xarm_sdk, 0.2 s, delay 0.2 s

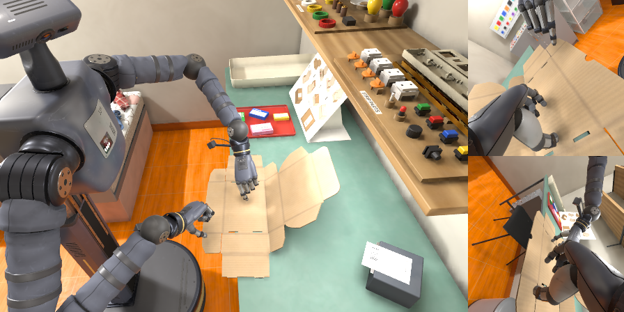R 361 -106 897, 49 4 -87, 26 95 19, 32, tips 15 14 125, 15 80 125, 6 43 74, -10 40 66, -22 39 60. L 499 48 867, 19 -2 -98, 6 100 -1, 38, tips 13 -10 124, 15 -82 125, 6 -44 73, -10 -40 65, -22 -39 58. Base. Camera 449 -629 1664, 2 74 -68, 100 -6 -4
right.set_servo_cartesian([360.6, -106.0, 897.2, 167.6, 26.8, 158.8])
right.set_gripper_position(287)
right.move_thumb(15.3, 14.2, 124.5)
right.move_index(15.3, 79.7, 125.4)
right.move_middle(6.3, 43.4, 74.1)
right.move_ring(-9.8, 40.3, 66.2)
right.move_little(-21.6, 39.1, 59.6)
left.set_servo_cartesian([499.1, 48.3, 866.9, -179.6, 11.0, 176.4])
left.set_gripper_position(335)
left.move_thumb(12.7, -10.0, 123.8)
left.move_index(14.6, -82.1, 124.8)
left.move_middle(6.3, -43.7, 72.5)
left.move_ring(-9.7, -40.5, 65.1)
left.move_little(-21.6, -38.9, 58.5)
base.move(0.0, 0.0, 0.0)

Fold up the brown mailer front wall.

right.set_servo_cartesian([323.4, -71.7, 882.4, 174.9, 39.8, 169.5])
right.set_gripper_position(285)
right.move_thumb(15.4, 13.8, 124.5)
right.move_index(15.1, 79.0, 125.5)
right.move_middle(6.2, 43.5, 74.6)
right.move_ring(-9.9, 39.9, 66.1)
right.move_little(-21.0, 39.2, 59.5)
left.set_servo_cartesian([498.4, 51.9, 850.5, -180.0, 10.0, 176.2])
left.set_gripper_position(316)
left.move_thumb(15.1, -12.7, 124.8)
left.move_index(15.4, -81.6, 125.2)
left.move_middle(6.3, -43.7, 72.7)
left.move_ring(-9.8, -40.6, 64.7)
left.move_little(-21.4, -39.0, 58.5)
base.move(-0.1, 0.0, 0.0)
